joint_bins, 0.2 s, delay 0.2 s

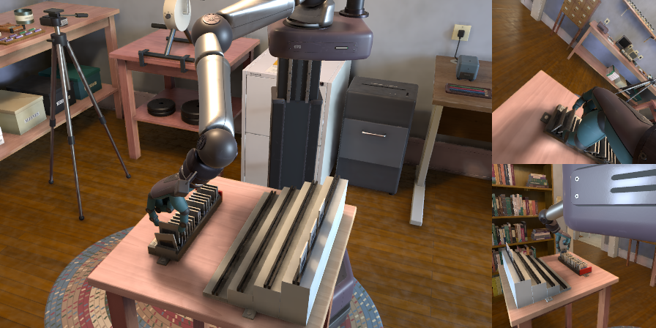R joints 48 104 73 52 56 -87 -57, 591 -329 79, 0 0 -100, -33 -95 0, 29, tips 15 16 124, 15 76 125, 6 44 66, -10 42 59, -21 41 53. Torso joints 880. Base. Camera 1408 -150 720, -86 -1 -51, -2 100 2

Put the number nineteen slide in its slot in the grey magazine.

128 129 128 127 128 129 128 36 128 129 128 128 127 128 128 128 127 128 128 127 128 128 127 128 128 128 128
